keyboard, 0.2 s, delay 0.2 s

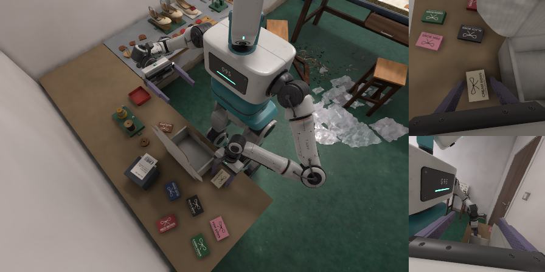R -134 639 549, 71 16 -69, -68 -13 -72, 128. L 24 975 281, -26 93 -27, -72 0 69, 79. Base. Camera 990, -5 88 47, 100 5 0

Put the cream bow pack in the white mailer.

L> x28
